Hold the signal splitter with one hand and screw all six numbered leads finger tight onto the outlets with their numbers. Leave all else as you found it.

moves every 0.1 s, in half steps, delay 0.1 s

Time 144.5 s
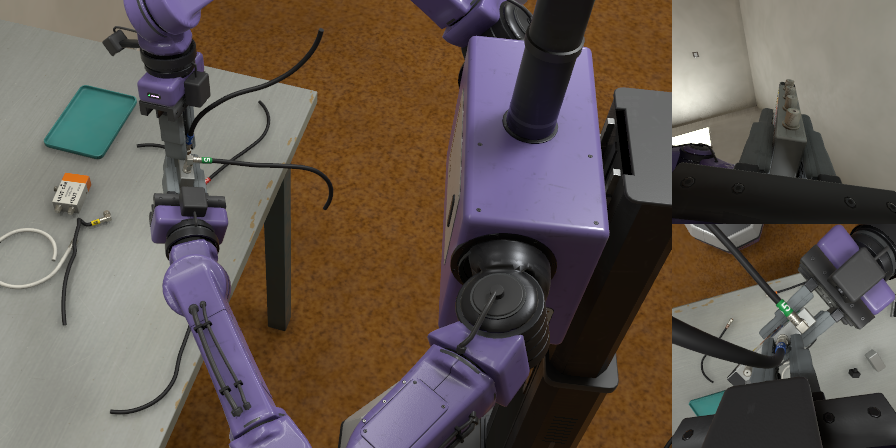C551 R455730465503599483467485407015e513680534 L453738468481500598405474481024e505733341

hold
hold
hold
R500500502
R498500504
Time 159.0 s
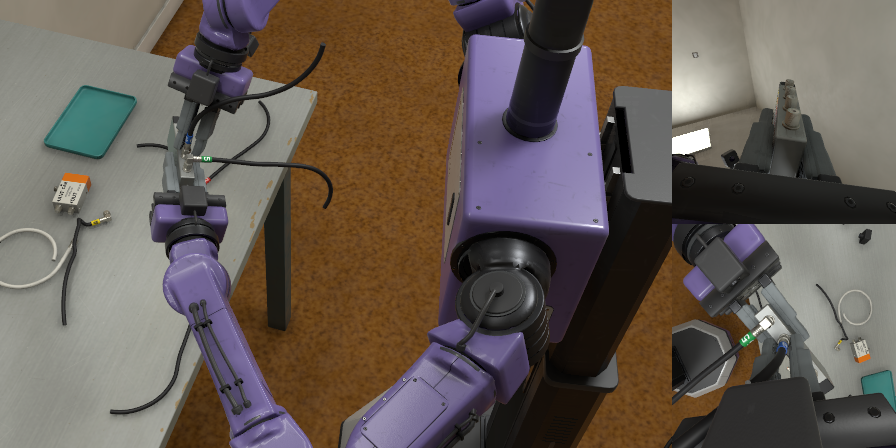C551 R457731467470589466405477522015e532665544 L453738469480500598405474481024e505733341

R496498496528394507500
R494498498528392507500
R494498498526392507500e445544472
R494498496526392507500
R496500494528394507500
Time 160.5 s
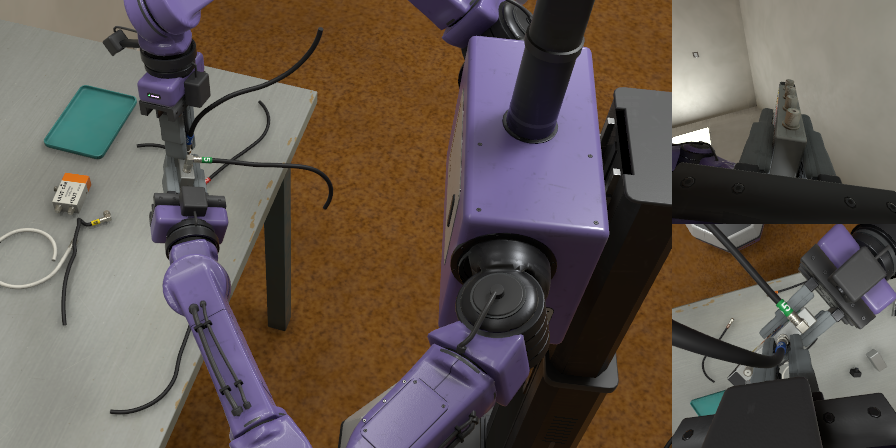C551 R455730465502599483465485408012e512681534 L453738469481500598405474481024e505733341

R506500508476596495500
R506500508472606493500
R508500504472606493500e548470544
R508500502472606493500e552466534
R508500502472606493500e555458520
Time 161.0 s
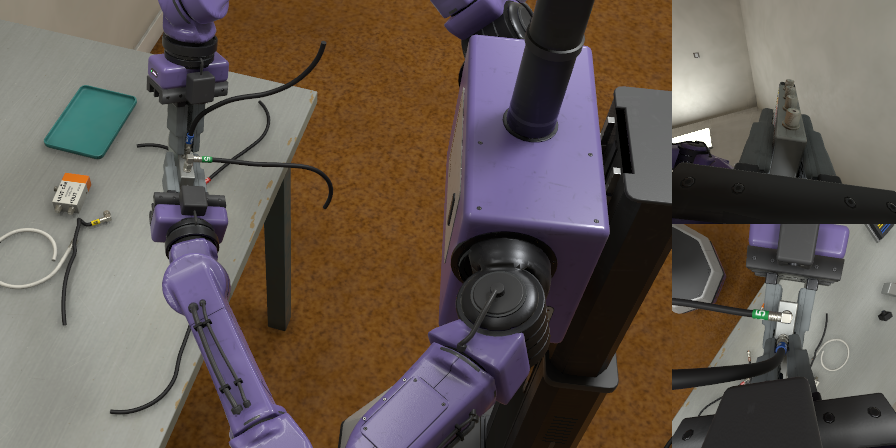C551 R456730466487594468413474459012e520676544 L453738469481500598405474481024e505733342

R508500502472606493500e558450503
R508500500472606493500
R508500498472606493500
R508500496472606493500
R508500496474600493500
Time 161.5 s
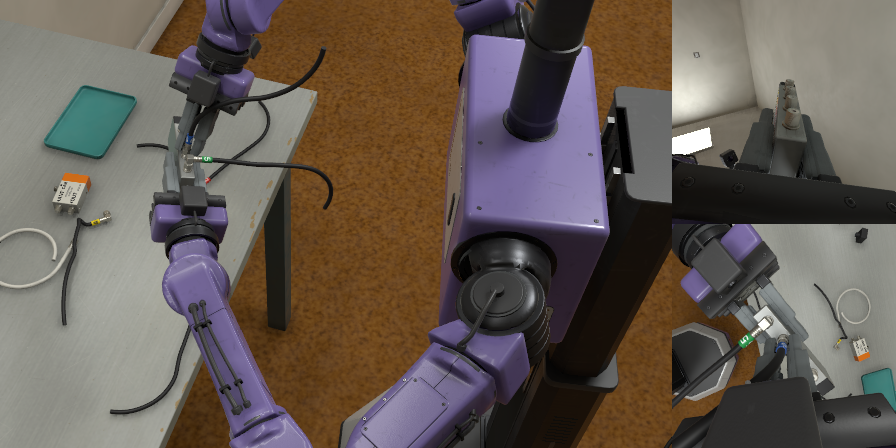C551 R457731466464588468411478540012e532665544 L453738469481500598405474481024e505733341

R506500498480570495500
R504500500490536496500
hold
hold
hold
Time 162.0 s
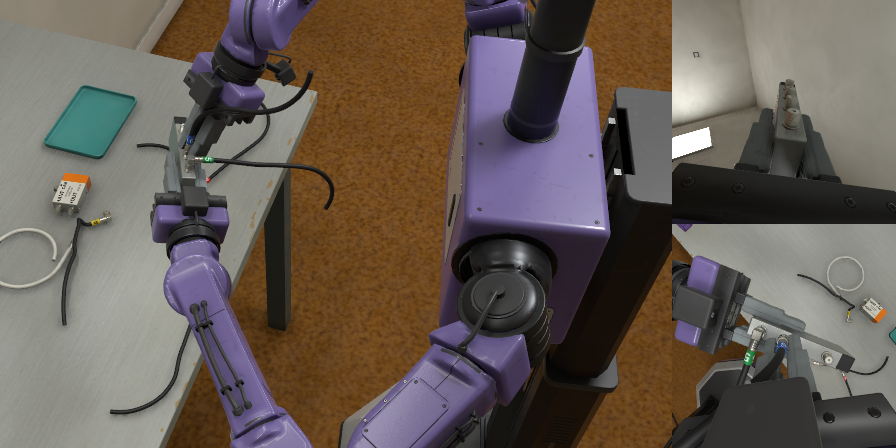C551 R458731466455586475433486573012e542655532 L454738469481500598405474481024e505733341

hold
R500498500510464502510
R498498502520428503504
R494500504526400505500
R490500506526394507500
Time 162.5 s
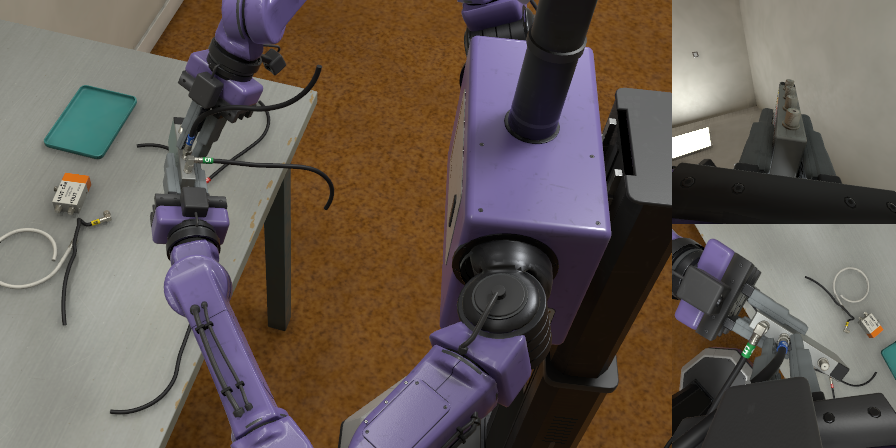C551 R458730466461587470417481553016e538659537 L454738468480499598405474481024e505733341

R492500504526394507500e432574545
R494498500528394507500e435568523
R496498498528392507500
R494498496528392507500
R494498496528392507500
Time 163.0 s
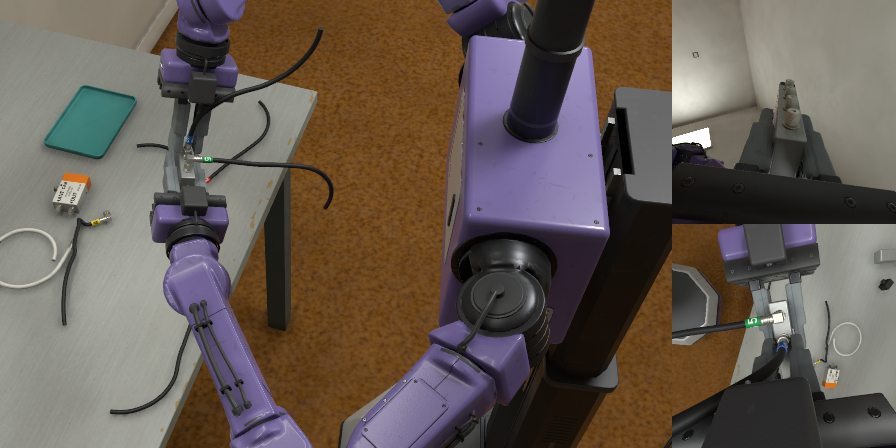C551 R456730466484593467408474472016e524674546 L454738469480500598405474481024e505733341

R494498496528394507500
R496498494528394507500
R498498492526400505500
R500500494518430503500e472518463
R500500498510464502500
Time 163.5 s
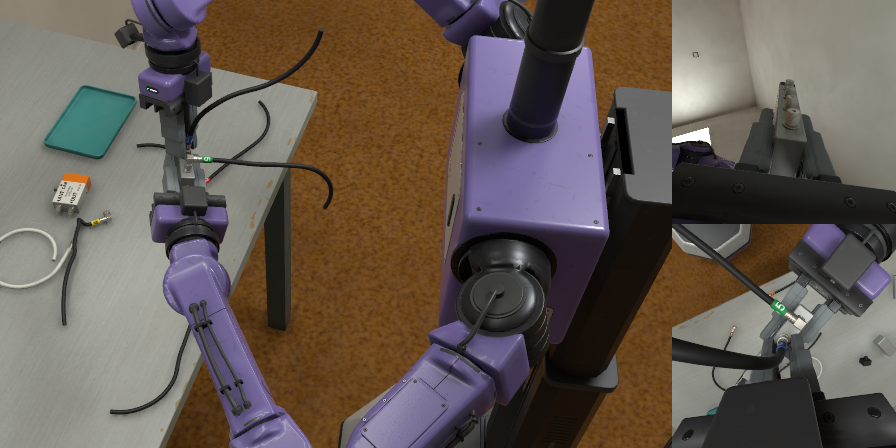C551 R455730465501598481458484411016e513680537 L453738469480500598405474481024e505733341

hold
hold
hold
hold
R502500500490538498484
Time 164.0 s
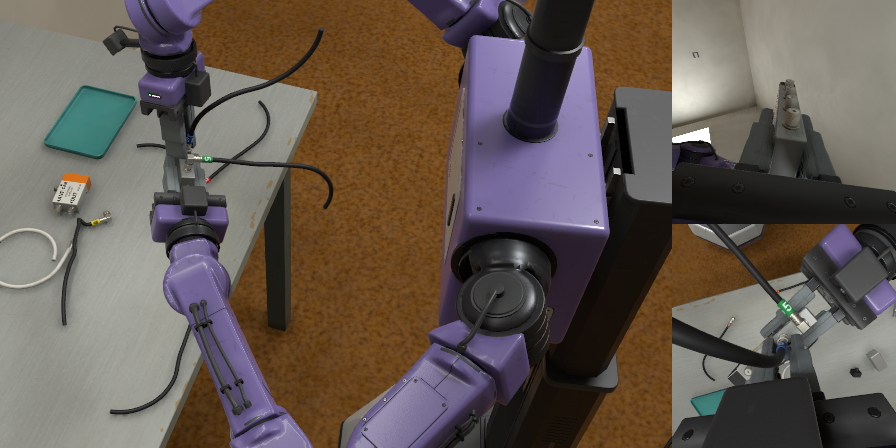C551 R455730465502599484467486407016e512682535 L453738469481500598405474481024e505733341

R502500504480574497500
R504498506472600495500e538480554
R506498508470606493500
R508498506470606493500
R508500502472606493500
